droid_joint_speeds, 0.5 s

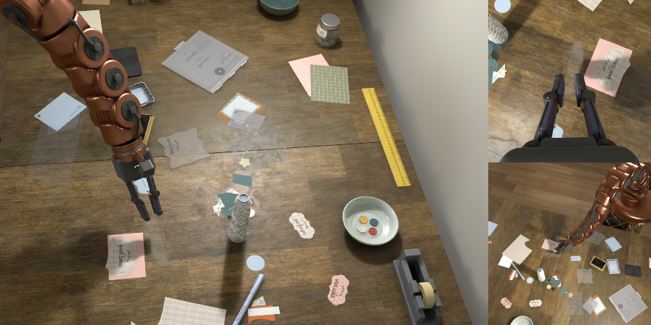R joints 23 14 4 26 -87 9 -66, 576 -384 63, 25 -56 -79, -91 -41 0, 16. Torso joints 538. Camera 553 -1121 1234, 16 58 -80, 98 -15 9

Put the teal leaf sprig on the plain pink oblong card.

[0.17, 0.05, -0.41, 0.03, -1.26, -0.02, 1.62, 0.83, 0.001]
